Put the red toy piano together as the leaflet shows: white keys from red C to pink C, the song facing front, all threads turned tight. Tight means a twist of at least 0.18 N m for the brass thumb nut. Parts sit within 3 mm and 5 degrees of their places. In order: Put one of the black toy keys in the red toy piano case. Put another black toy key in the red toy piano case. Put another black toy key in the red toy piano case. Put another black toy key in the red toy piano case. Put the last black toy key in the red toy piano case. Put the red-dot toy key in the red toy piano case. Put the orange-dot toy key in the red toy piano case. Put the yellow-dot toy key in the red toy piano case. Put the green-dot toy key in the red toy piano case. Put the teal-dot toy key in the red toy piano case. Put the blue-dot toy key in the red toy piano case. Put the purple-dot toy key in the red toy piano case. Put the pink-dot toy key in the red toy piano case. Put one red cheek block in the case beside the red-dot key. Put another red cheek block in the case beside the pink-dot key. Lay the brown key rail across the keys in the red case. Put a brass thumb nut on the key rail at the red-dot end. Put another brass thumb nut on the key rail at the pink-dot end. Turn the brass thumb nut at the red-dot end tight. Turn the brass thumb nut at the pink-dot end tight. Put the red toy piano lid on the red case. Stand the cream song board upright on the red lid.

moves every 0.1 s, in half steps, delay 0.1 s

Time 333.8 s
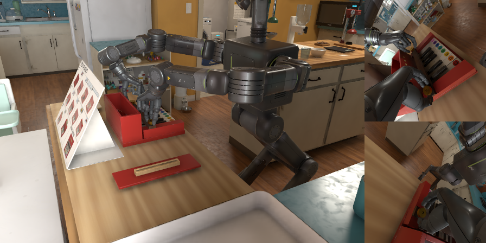C525 R444615553497599484592509537031t515523624i523569625m506570625r490539565l479539559e468558609 L471615501491599486547491412031t515476624i524431625m506430625r490461564l479461559e546559438

Rm500498500 L504498500t500499500r500499502
Rt500504500i500496500m500494500 Lt500495500i500504500m500504500
R502496498500502500500 L504498500500502500500
R502498498500520498500t500504500i500496500m500494500 L502498498500520500500t499496500i500504500m500504500
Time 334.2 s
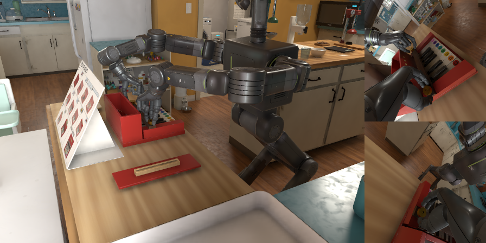C525 R444615553497599484592509537027t515525624i523567625m506566626r490540566l479539560e468558609 L471615501491599486547492412026t516473624i524433625m506432625r490460566l479461559e546559438

R502498498502544494500t500499500i500496500e503502514 L504498498500544500500t499496500i500504500m500499500e484520511
R502500500502568490500t501507498i500497499m500497498l500500499 L504498498500570500500t500499500i499500500m500501500
R502498500502582490500t502524492i499490497m500490495r500500497l500500498 L504498498498584500500t502482494i498508498m500509497r500500498l500500499
R504500500500592492500t505538483i498483493m499483491l500500497e515504565 L504498496500594500500t504466485i498516494m499517493r500500497l500500497
